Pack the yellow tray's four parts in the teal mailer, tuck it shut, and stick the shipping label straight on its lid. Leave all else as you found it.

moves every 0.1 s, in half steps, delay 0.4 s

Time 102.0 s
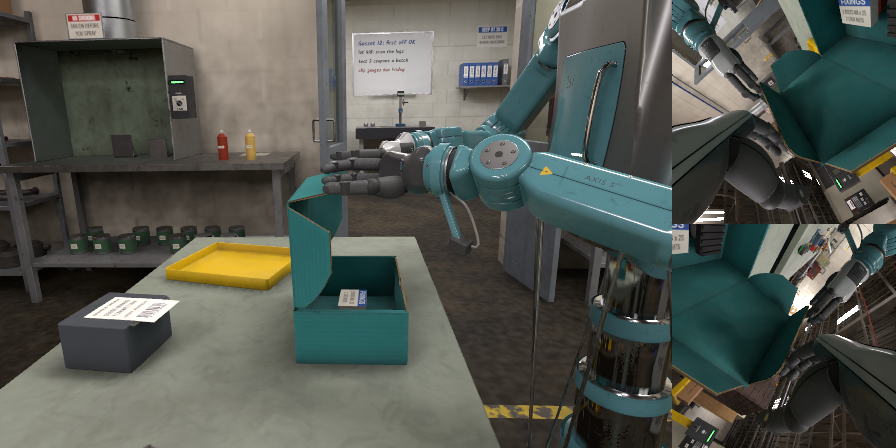C514 R502523465402510518481491402046t516518624i521576625m504582625e599516536 L498523406401510496505509401047t516482624i521423625m505418625e595527331

R474500504479502468500t500498500 L474500499517496466500
R474500507479502468500 L474500499516498465500
R474500507480504467500 L474500499516498465500
R474500507480504467500 L473500498515496467500e465482507
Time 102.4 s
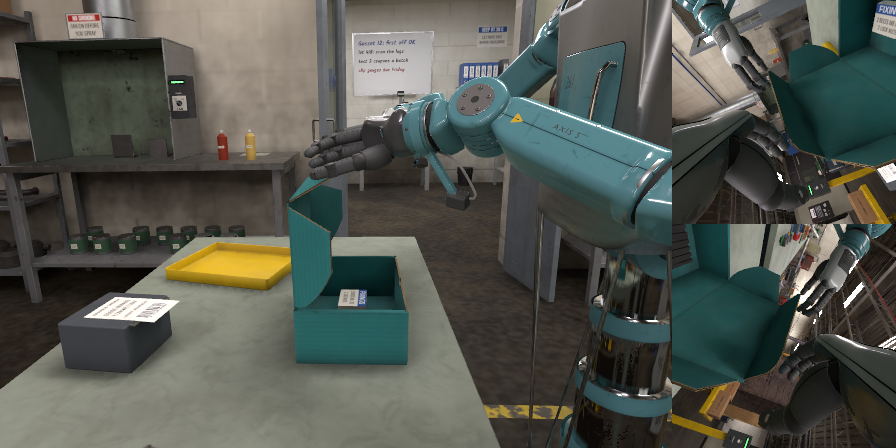C514 R498519467408535517475482405057t515511624i521583625m504584625e589507540 L493519405407535496511518402057t515488624i521417625m504417625e582520327

R474502504479502468500 L473500498515496467500e467482511
R475504506479502468500 L474502499516498465500e467480508
R479506503479504468500 L477506497516498465500
R485514502479504468500 L485516498515496467500
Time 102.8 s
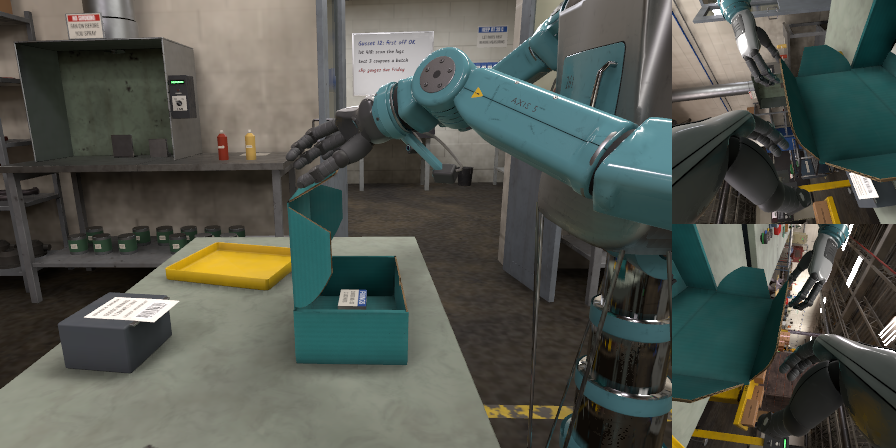C514 R492520468420558512468474409060t515509624i521584625m504584625e582500541 L488520405419559500519526405059t515490624i521416625m504416625e573515327

R491524501479502468500 L491524501515496467500
R496528500479502468500 L494528501515498467500
R497528499479504468500 L496530500514498466500
R497530499480504467500 L497532502516496465500
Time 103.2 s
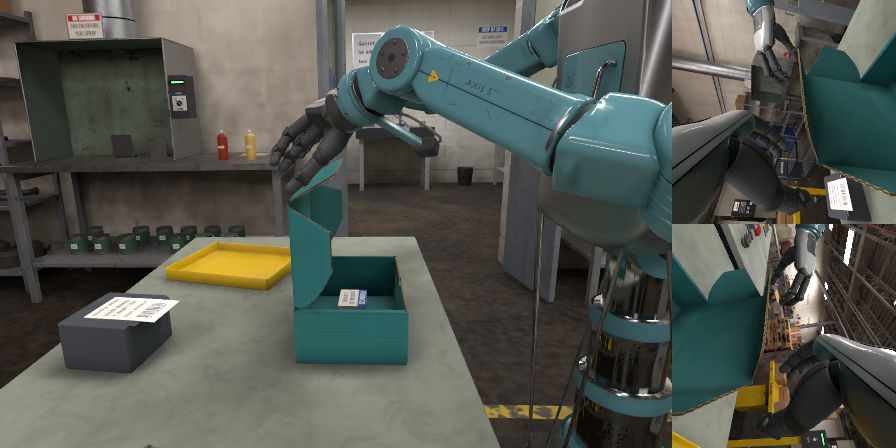C514 R487522468438579502457469415060t515509624i521584625m504584625e575492541 L483522405439579507530531410059t515490624i521416625m504416625e565511330

R496532500481502469500 L497530502517496466500
R496532500480502470500 L496530500515496467500
R496530498480504470500 L497530502514496468500
R502526492484502477500e490506487 L502526508512498474500
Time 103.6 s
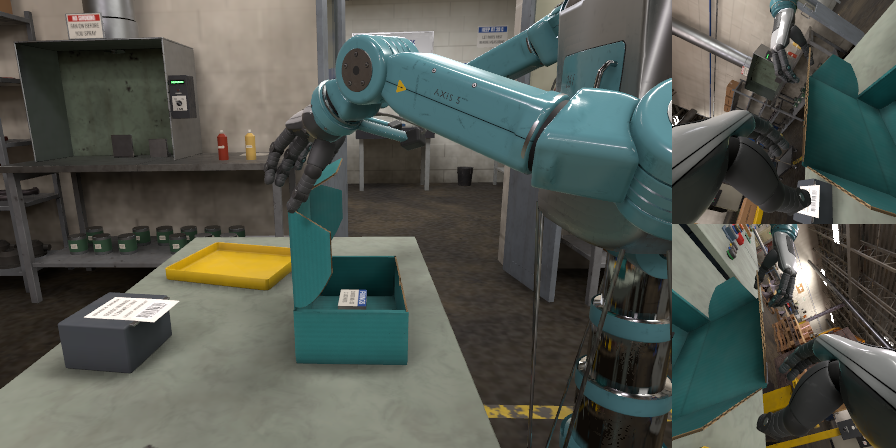C514 R487528468458590490448467421060t515509624i521584625m504584625e572490539 L483528405461591516540532414059t515490624i521416625m504416625e562510332

R509518483489502486500 L511518514509498483500
R520510474 L522510522504498495500
R530508468499500503500 L535506528503500505500
R539510472500500512500 L542510524502500511500
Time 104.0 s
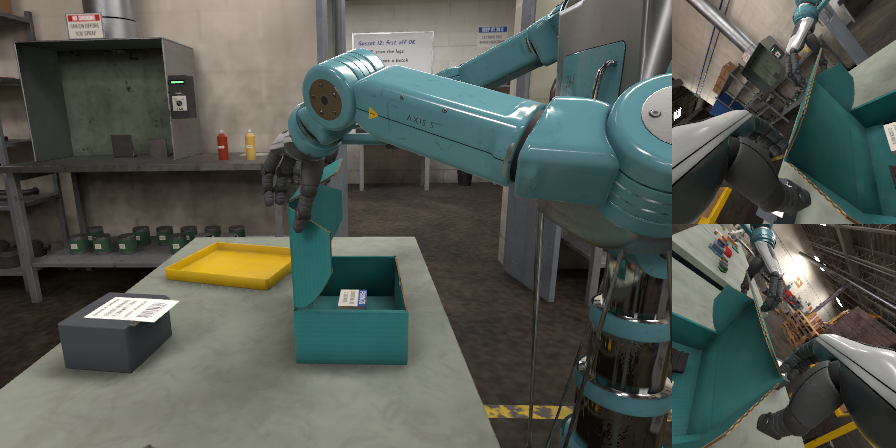C514 R487535468477595479440469427060t515509624i521584625m504584625e570491537 L483534406481595524549531419059t515490624i521416625m504416625e560510335

R545514478500500516500 L546516514500500516500
R552520485501500521500t502502500 L552522506501500521500t502499501
R555526490500500523500 L557526501503500524500t503498501
R554530493501500525500 L556530499503500524500
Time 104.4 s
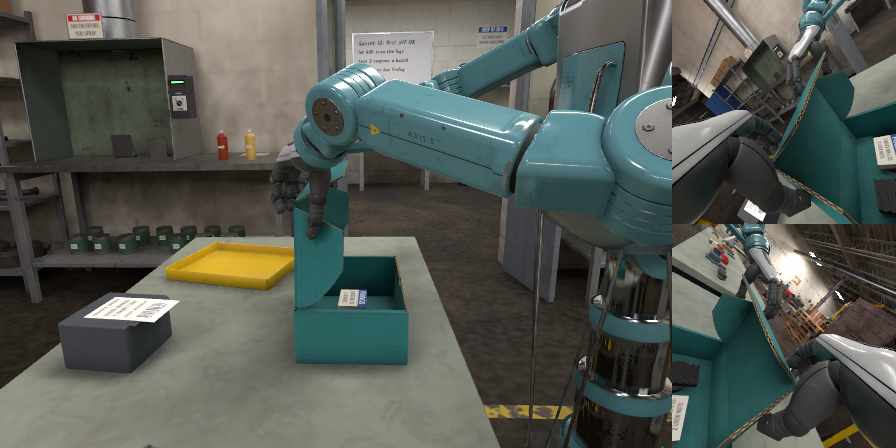C514 R491537462482595474438469428061t514508624i521584625m504584625e570492536 L487537411486595529551532420061t514492624i521416625m504416625e562513336

R552536494501500525500 L552536497503500524500
R547542497501500525500t503502500 L547542497502500527500t502497500i500503500m500501500
R544548499501500525500t503502501 L544546495502500527500t502493500i500506500m500503500
R539552502502500527500t504502501 L537550492501500525500t502488499i500508500m500505499
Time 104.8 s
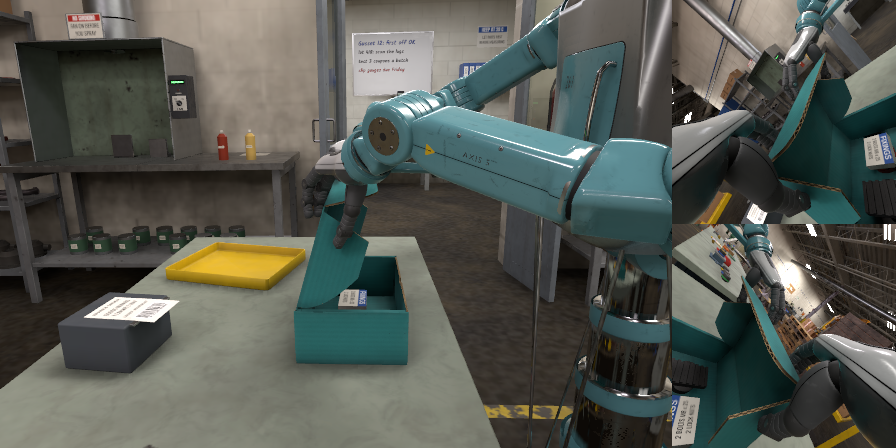C514 R502542459466591475444459428061t514509624i521584625m504584625e582501541 L499542412470591530545541421061t513492625i521416625m504416625e577519329

R533552508502500527500 L532552488501500525500t501491500i500506500m500503500
R526552520503500524500 L524554478503500524500i500506500m500503500
R521552527502500522500 L517552471502500522500t500497500m500503500
R515546521502502522500t499500499 L511546475501500521500t500500499i500505500
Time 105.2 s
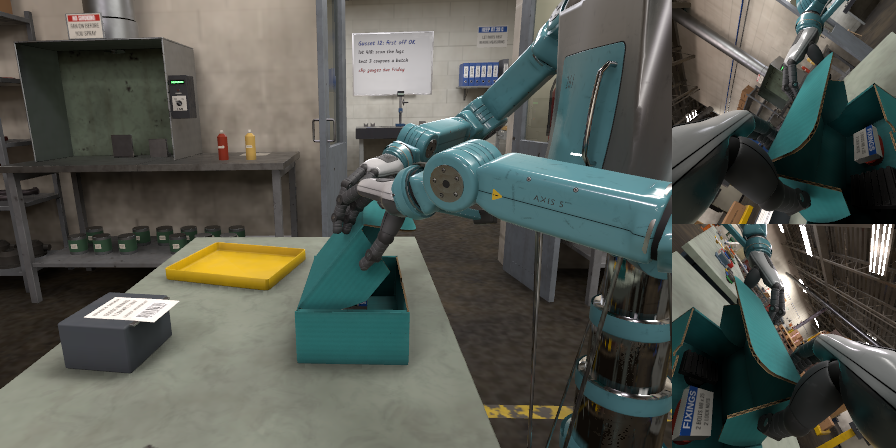C514 R511549458451584476451451428060t514509624i521584625m504584625e594510540 L508549411455584531538549421058t514490625i521417625m504417625e588522327

R510538513501502518500t498499499 L509540483500500516500t500504500i500499500m500497500
R506524506 L504526491499500510500t500508500i500495500m500493500
R501508502501500502500t499499500 Li500495499
hold
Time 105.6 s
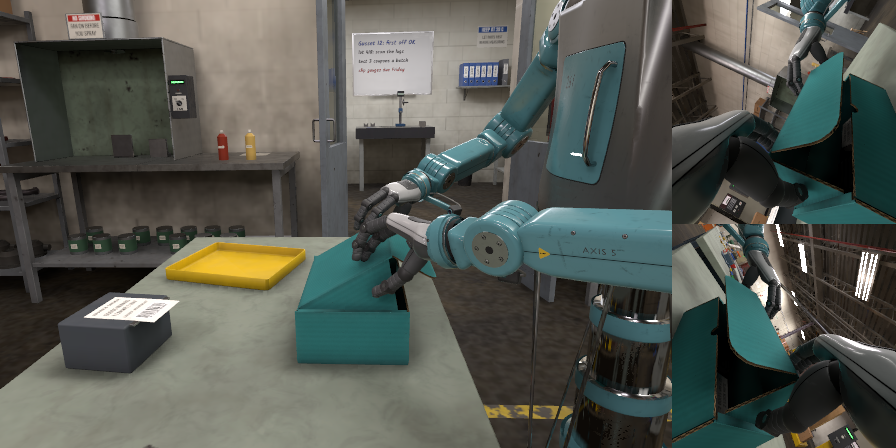C514 R517561463435573477463443427059t517511625i521585625m504584625e610520535 L513560407439572533527557423047t515483625i521420626m505422625e595520321

Li501499500
R500500500 L500500500
Ri501499500
Ri501498500 L498500501i500501500
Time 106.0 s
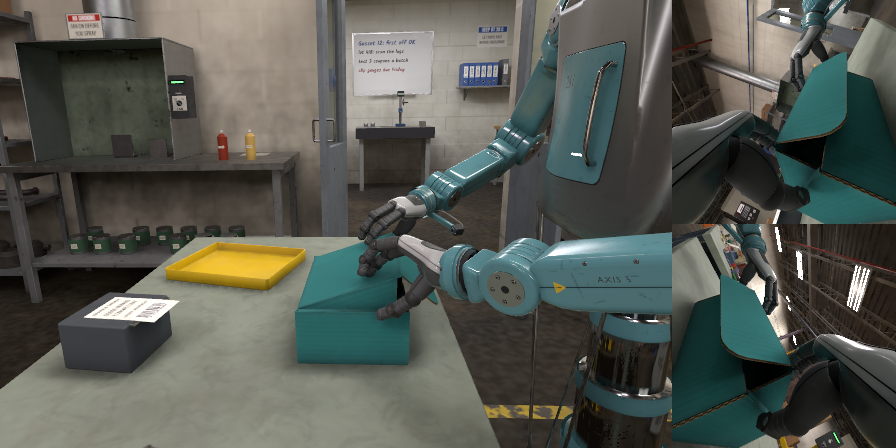C514 R518565464431569477466441427060t516509624i521585625m504584625e612522534 L514565405435568533523559423059t515490624i521415625m504416625e595520321

hold
Li500502500
hold
hold
Li500502500
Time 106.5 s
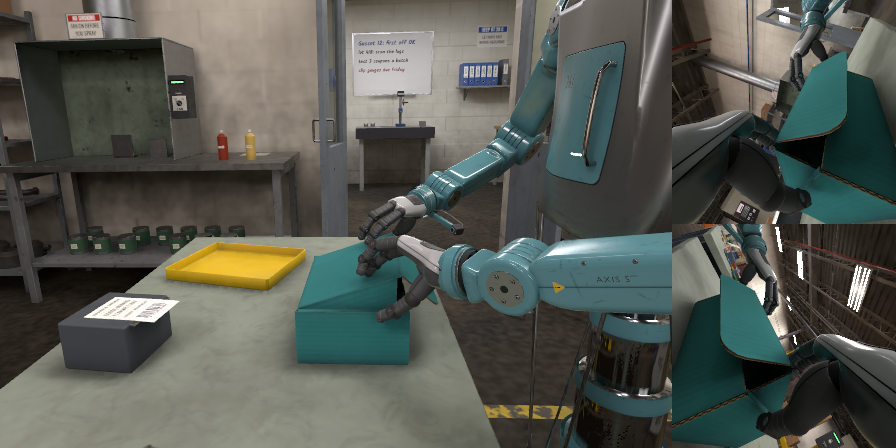C514 R518564464431569477466441427060t516509624i521585625m504584625e612522534 L514565405435568532523559423061t515491624i521414625m504416625e595520321

hold
R502502499i499498500
Ri499498500
Ri500498501
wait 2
R493480500499500491500 L491480501498500489500i500502501
R483456499499500482500i500498500 L484456500498500480500
R476436498498500473500 L476440503497500472500i500501500
R478430499497502467500 L469438502495500468500i500499499
R488436500493510469500i500501499 L458460500486500469500
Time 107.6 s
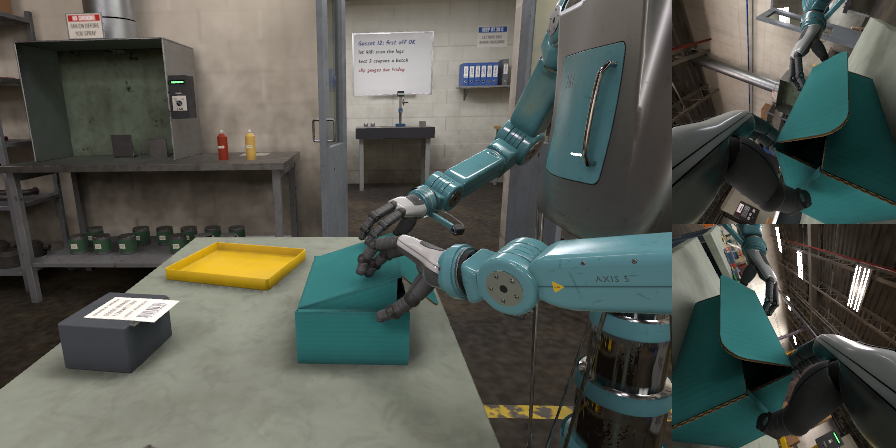C514 R518564463432569477465441427060t516509624i521584626m504584625e611521535 L514564405436569532524558422060t515491624i521416625m504416625e595520321

R500446500491518473500 L447486497478500471500i500499500
R506452499489522474500 L440500497475500473500
R504454500490524476500i500501500 L438504498474500476500
R504454500490524476500 L440506497474502476500
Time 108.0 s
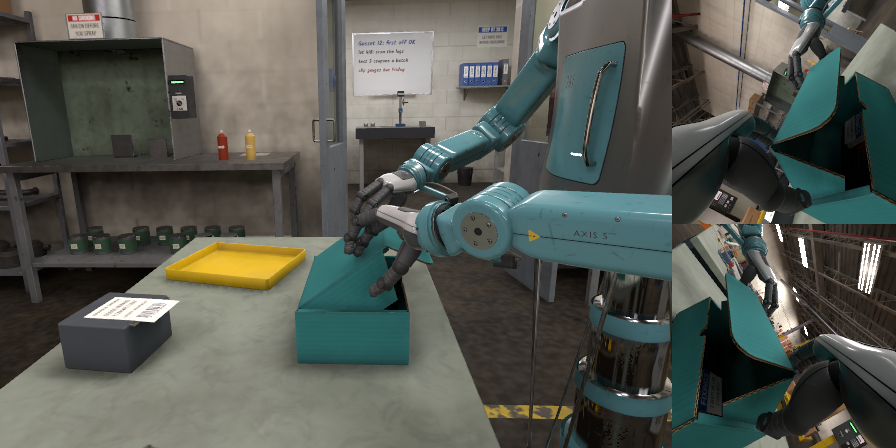C514 R514551463446581477453448429059t516509624i521583626m504584625e600510543 L508553406451582529535549420060t515491624i521417625m505416625e587518322

R504454500490522476500 L441510498476502475500
R505462492490522476500 L445532505477500477500
R503472482490524476500 L452556510479500480500
R500486469490524476500 L469566511485500486500
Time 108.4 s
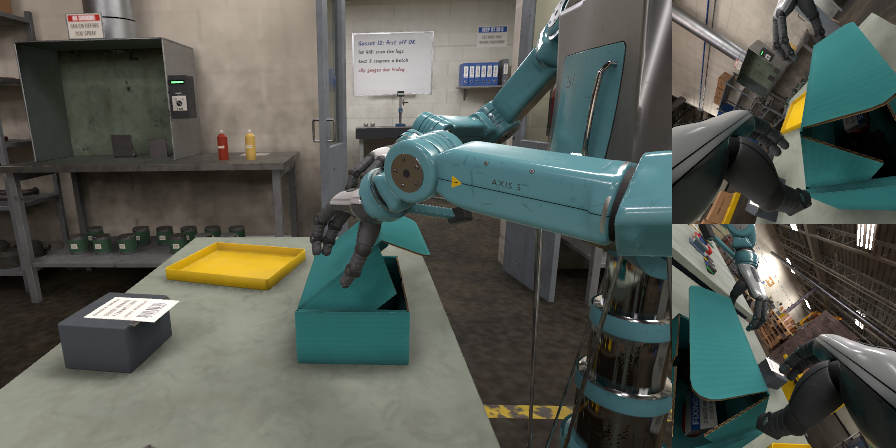C514 R516541463459589478432455442060t516509624i521584625m504584625e600512541 L496553404469594512542525413060t515491624i521416625m505416625e570515330

R498498457490524476500 L486562508490500492500
R497506448490524476500 L498552504
R499506447490524476500 L503540501
R497506448490522476500 L504524500
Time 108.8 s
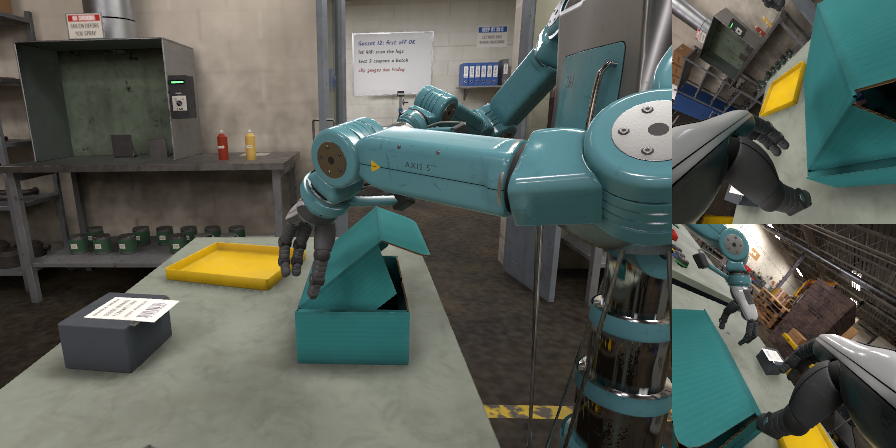C514 R517534461473593477416465459060t516509624i521584625m504584625e595515535 L485562405485599497544504410060t515491624i521416625m505416625e558512343

R497506448490522476500 L502510499
R497506448490524476500
R498506450491524477500
R498506450491522477500
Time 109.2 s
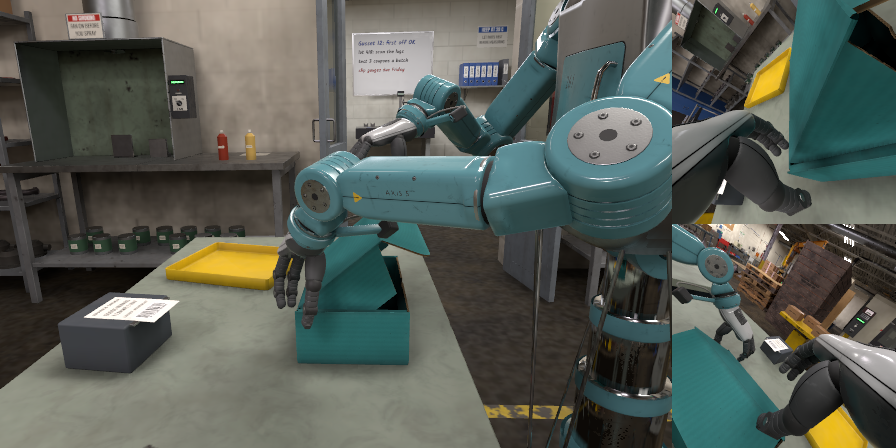C514 R517535450486595473405480477060t516509624i521584625m504584625e587522521 L485572406488599494544500410060t515491624i521416625m505416625e558514347

R500506453489520478500
R499506463492516484500e482498462
R499504475496512489500e481492481
R500502488
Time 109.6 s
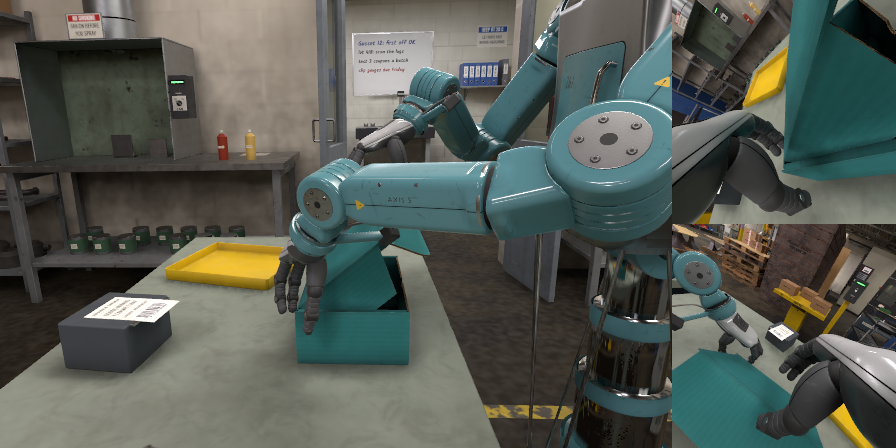C514 R517536440497595468400494493060t516509624i521584625m504584625e583525509 L485573406488599494544500410060t515491624i521416625m505416625e558514347

R500500496499502498500
R500500500
hold
R501504502
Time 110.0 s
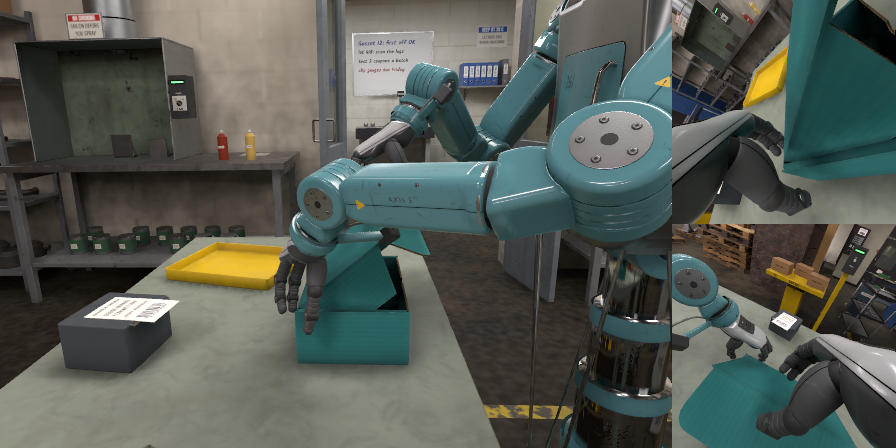C514 R517537431505593463400507506060t516509624i521584625m504584625e579525500 L485573406488599494544500410060t515491624i521416625m505416625e558514347

R504524500e504500514
R507546500e514506520
R507544500500498507500
R505532501500500516500
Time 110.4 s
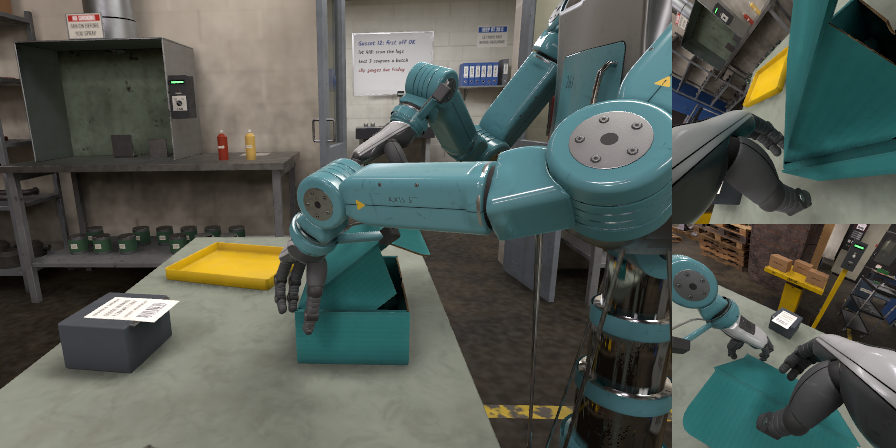C514 R517537431505592462401508507060t516509624i521584625m504584625e579525500 L485573406488599494544500410060t515491624i521416625m505416625e558514347

R504526500501500525500
R500524500501500529500
R491528501502500527500
R479532501501500518500t499501500 L500500500
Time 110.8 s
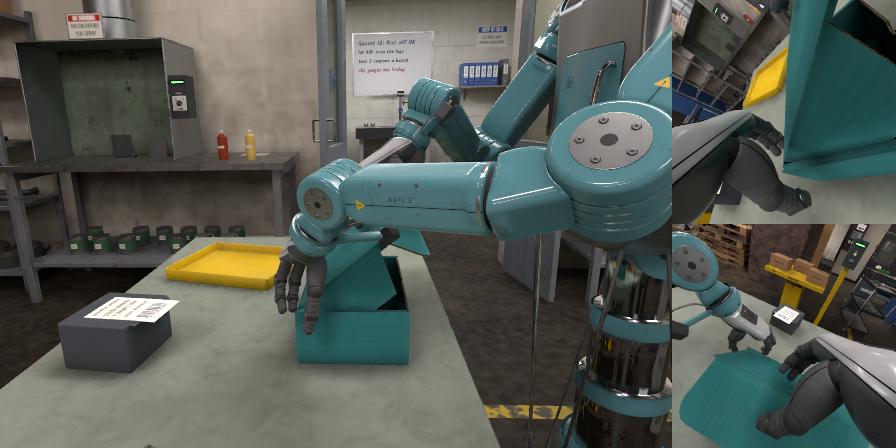C514 R518545431503593462400506506060t516509624i521584625m504584625e582526503 L485573406488599494544500410060t515491624i521416625m505416625e558515347

R471534501500500504500
R469530502501500497500
R483528503500500504500t499504500
R499530503499502514500
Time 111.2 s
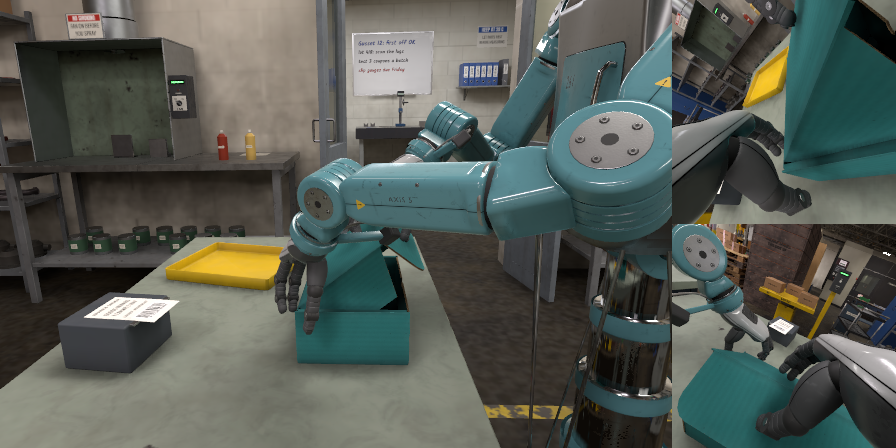C514 R517551431484592463401486506062t516508624i521584625m504584625e590529505 L485573406488599494544500410060t515491624i521416625m505416625e558514346

R512534500501502525500t499506500
R513534499502500531500t499507500
R512530500503500528500t499508501m500500501e545514501
R509524499501500521500t500506500i500498500m500499500
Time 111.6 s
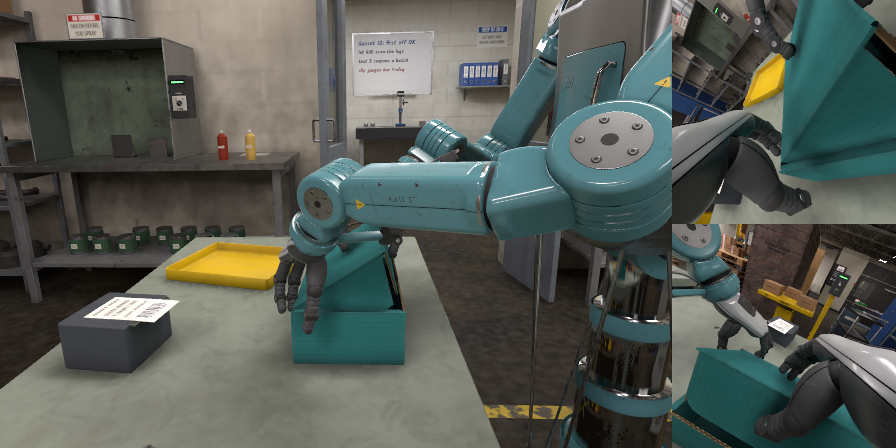C514 R512557431482591464402483506064t515505624i521584625m504584625e591530505 L485573406487599494544500410060t515491624i521415625m505416625e558514346

R504514500500500512500t500509500i500495500m500497500 Li501501500
Rt501513500i500492500m500495500
Rt500509500i500496500m500495500
Rt500507500m500496500 Li502501500
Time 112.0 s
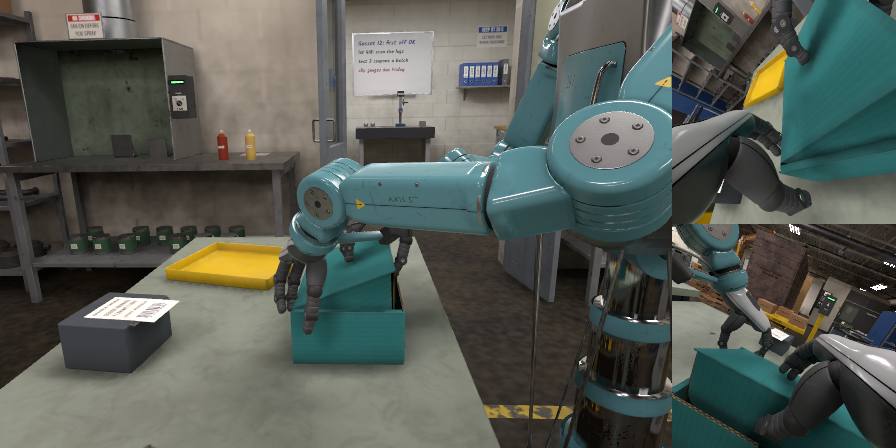C514 R514563431466587465406466506063t515506624i521584625m504585625e599533505 L485573405487599494545500410061t515491624i520415625m505416625e558514346

Rt500503500i500502500m500497500
Rt500502500m500498500
R506500499499502491500t500501500i500501500m500499500
R515498498499502482500t500501500i500499500m500501500
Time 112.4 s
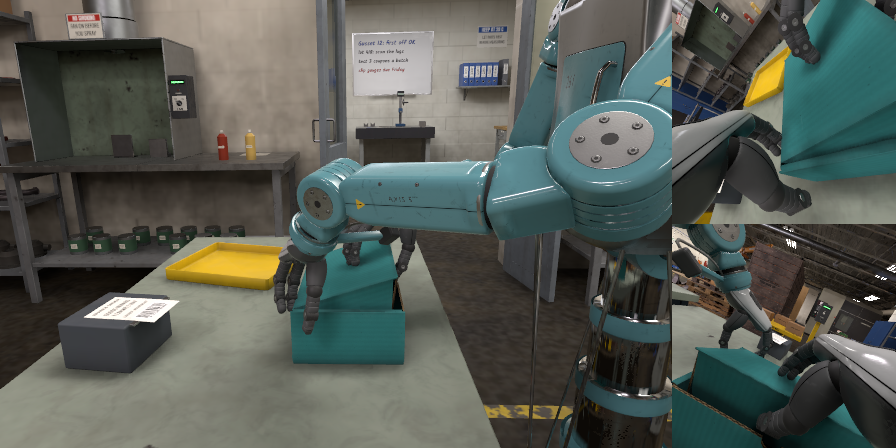C514 R515564431462585465408461505057t515510624i521578625m504585625e601533505 L485573405487599494545500410061t515491624i521415625m505416625e558514346

R520496498499500475500t500501500i500501500m500499500
R522498498499500471500t501500500m500498500
R518504499498500469500i500502500m500498500 Li499500500
R506506499498500469500 L499496498
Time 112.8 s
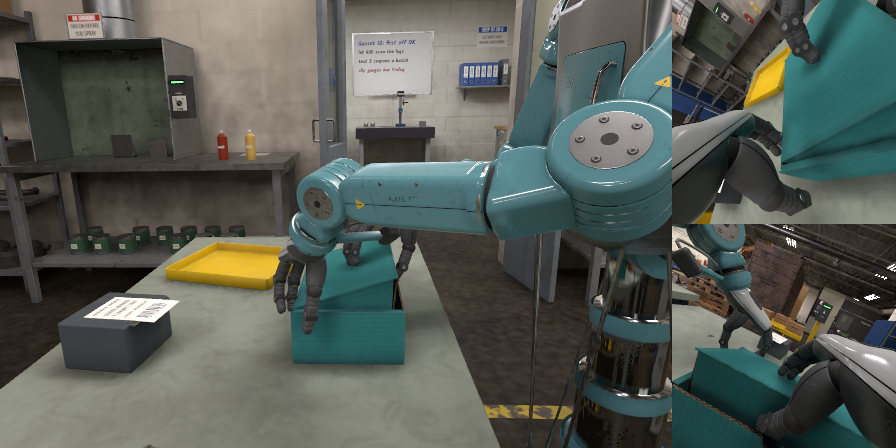C514 R516564431465587465407465506062t515507624i521579625m504588626e601533505 L485573405487599494545500411060t515491624i522416625m505416625e558514346

R500510500499500468500t499500500 L498472497
R500512500500500469500t500501500 L496446493
R500516500499500475500m499496500e473490498 L493436485505492504500
R500516500499500482500m499496500 L492442479508484509500
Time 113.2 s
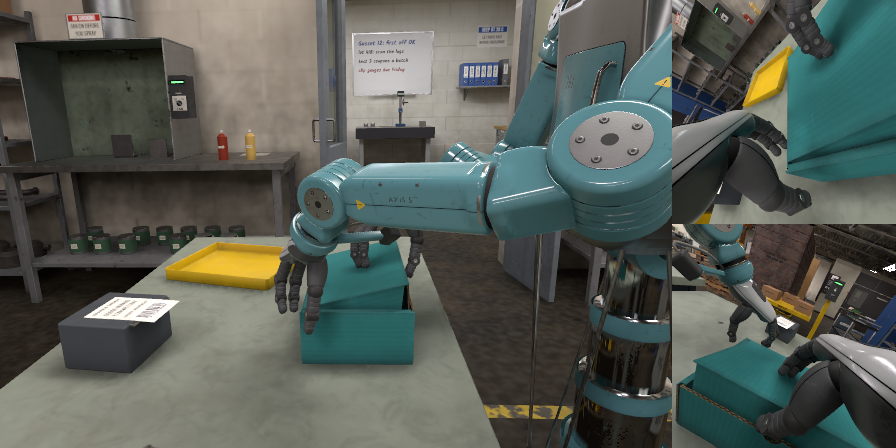C514 R520564431483592464401484507064t515507624i521581625m504591626e596532505 L485573406488599494544500410060t515491624i522416625m505416625e558514346

R498510501m499496500 L493466476513478513500
R500502500 L494488475516472516500
R501482502 L494500475515470517500
R500460507499498498500 L496502477515472517500
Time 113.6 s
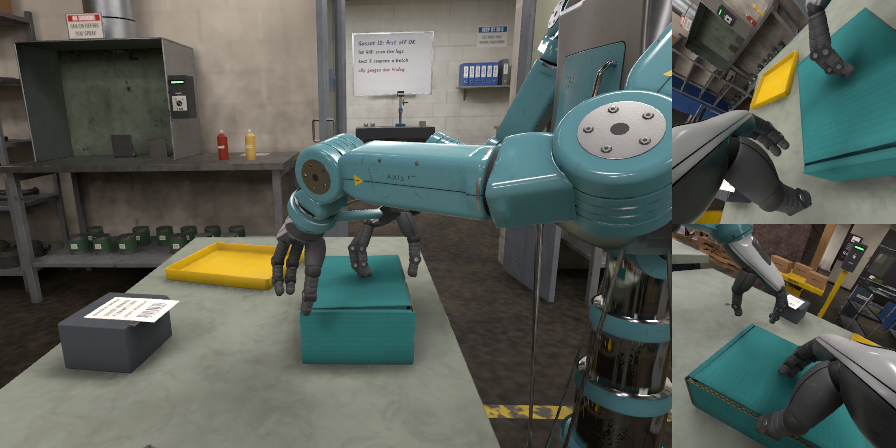C514 R521566431501593463400504506063t515508624i521581625m504590625e590530504 L484562403485599496548503412060t515491624i521416625m505416625e559512340

R485450533498494501500i500504500 L496500477515472517500
R475458559497490502500t500499500i500505500 L496500477515472517500
R467470578495486503500m501500500 L496502477515472517500
R465478586496484505500 L496502477515472517500
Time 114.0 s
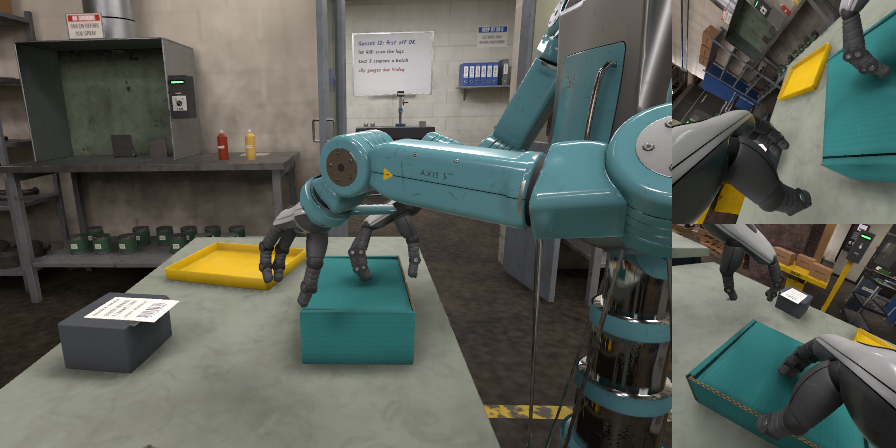C514 R521564431504593463400506506061t515508624i521581625m503587625e589529505 L482559398474597502563518425060t515491624i521416625m505416625e568517335

R466482588496484505500 L496500477515472517500
R465482586496484505500 L496500477515470517500
R466484583497484502500 L496502477515470517500
R469486577497484502500e494456552 L496502477516472519500
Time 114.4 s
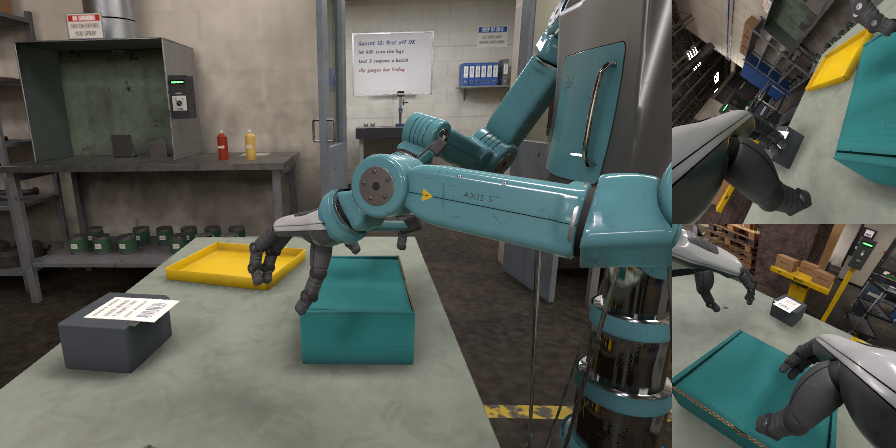C514 R517557442505592461400505499064t515507624i521586625m504586625e588525514 L481559394463593506573533440060t515491624i521416625m505416625e575522336

R476488561497488502500e496466540 L496502477516472519500
R484492543497494502500e498478524 L496502477515470517500
R492496521 L497502479514470515500
L496502481512474516500
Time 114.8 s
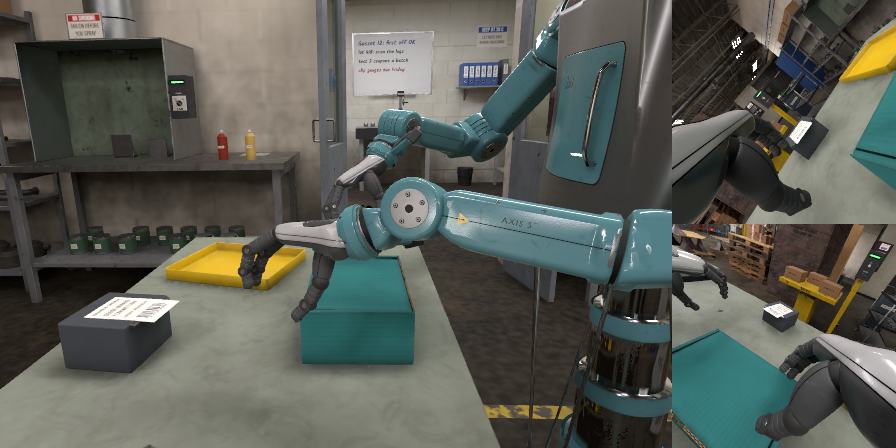C514 R509552463508591460401502485064t515507624i521586625m504586625e587515531 L479558388449586507579550464060t515491624i521416625m505416625e589532346

L495502484510480513500
L498502489507484508500
R500500500500498500500 L500500496
hold
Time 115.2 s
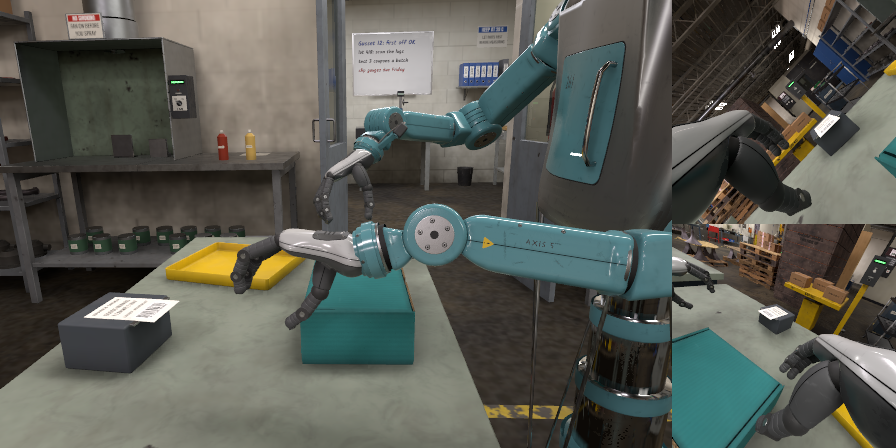C514 R506551470508590458402500481064t515507624i521586625m504586625e587512534 L478558383438578505577562488060t515491624i521416625m505416625e597537362

hold
hold
L500500500 B504500497
L500500500501500502500 B516498490
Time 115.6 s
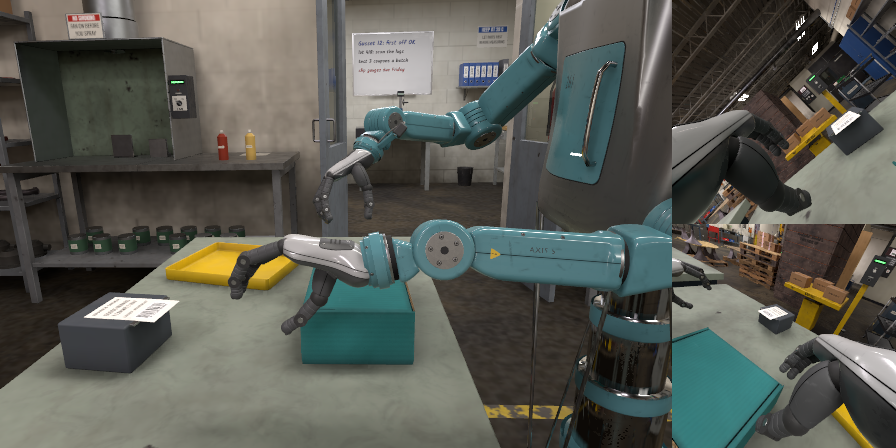C514 R506551470508590458402500480064t515507624i521586625m504586625e587512534 L477558381434575502575567497060t515491624i521416625m505416625e599537369

B531495480
B543493472
R495504503500500500500 B550492469
B549493469
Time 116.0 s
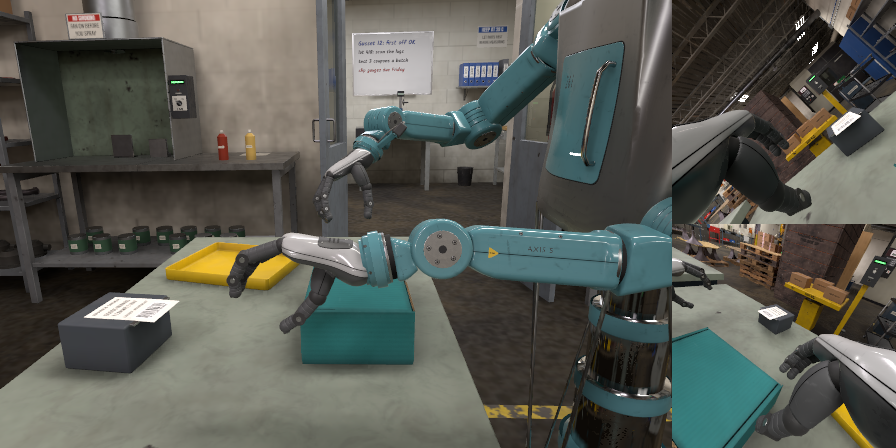C514 R504550472508591458402500482064t515507624i521586625m504586625e585512536 L475558383433574503574567497060t515491624i521416625m505416625e595537370

B541494474
R502500499 B528496482
B512498492
hold
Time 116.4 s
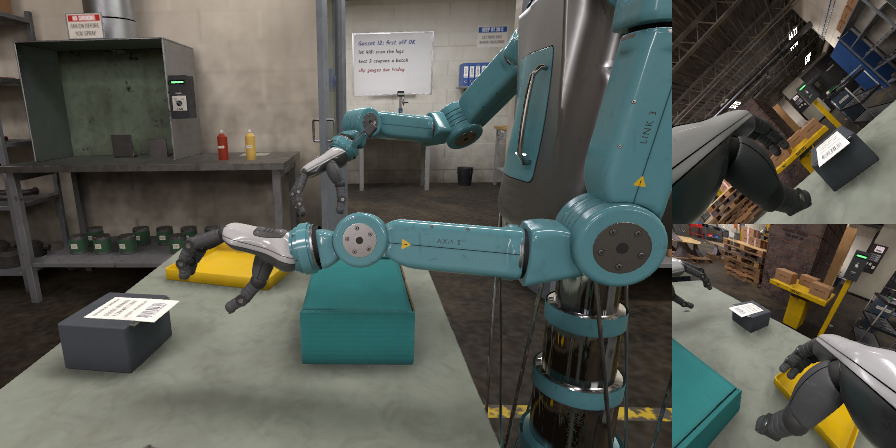C514 R488551489504591458400500491064t515507624i521586625m504586625e575512544 L450559403434574509574567490060t515491624i521416625m505416625e570537378

hold
hold
hold
hold
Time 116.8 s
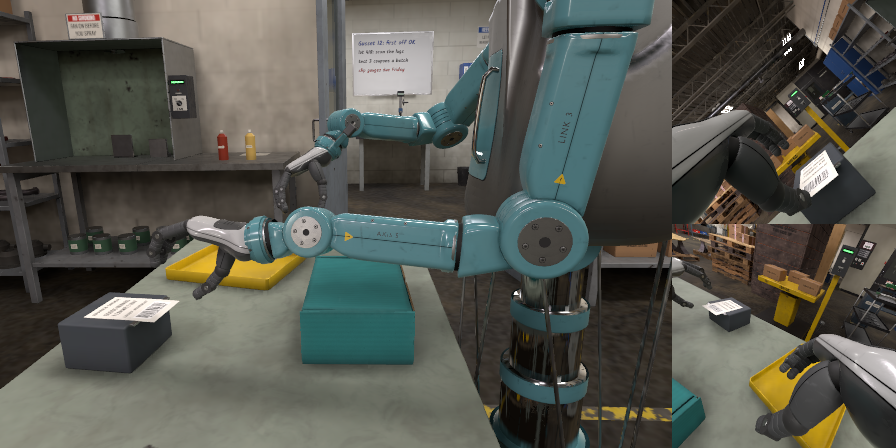C514 R482551495502591458400500494064t515507624i521586625m504586625e572512548 L442558411434574512573567487060t515491624i521416625m505416625e561537382

hold
Rt500502500i500497500m500498500 L497520502t500498500i500502500m500502500
Rt500508500i500492500m500492500 L489542504t500492500i500508500m500508500
Rt500512500i500488500m500488500 L483556506t500488500i500512500m500512500
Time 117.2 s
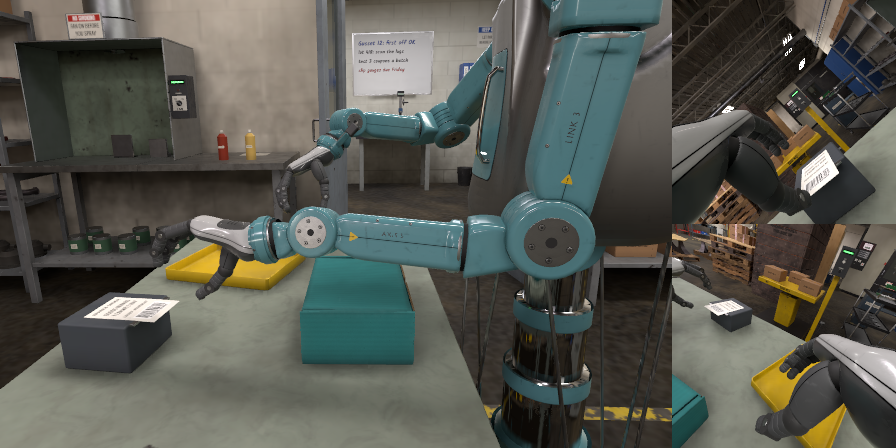C514 R483551495502591458400500494064t515507624i521586625m504586625e572512547 L443559411434574512573567487060t515491624i521416625m505416625e561537382

Rt500512500i500488500m500488500 L479556503t500489500i500512500m500512500
Rt500510500i500488500m500488500 L474542507t500490500i500510500m500511500
Rt500510500i500488500m500488500 L469524507t500492500i500505500m500505500
Rt500510500i500488500m500488500 L468512505t500497500i500504500m500504500
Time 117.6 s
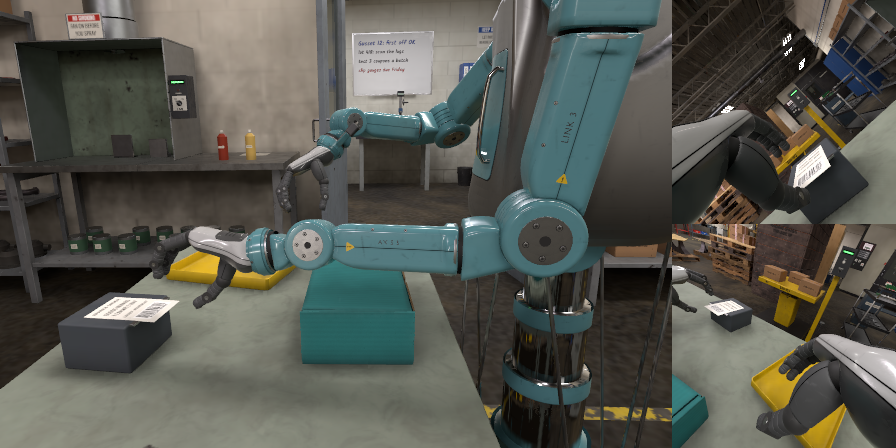C514 R483551495502591458400500494055t515512624i521581625m504582625e572512547 L441564411434574512573567487051t515487624i521421625m505421625e560537383

Rt500510500i500489500m500489500 L470504504i500501500m499500500
Rt500511500i500494500m500494500 L483502503t501495499i500505499m500503500
Rt500503499i500497499m500498499 Lt500498500i500501500m500501500
Rt501515495i499489496m500493497 Lt500494499i500503499m500502499
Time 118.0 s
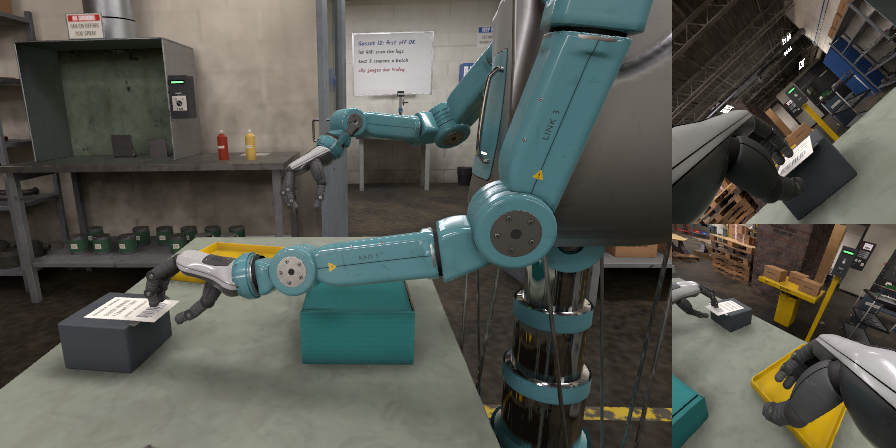C514 R483551495502591458400500494023t515526625i521564626m504564626e572512547 L434572413434574512573567487027t515475625i521433625m505432625e551535388

Rt500501500i500499500m500499500 Lt500501500i500498500m500499500
Rt501511497i500494498m500497499 Lt500499500i500502500m500502500
Rt501511497i500494498m500498499 Lt500497501i500503501m500504501
Rt500497501i500502501m500501501
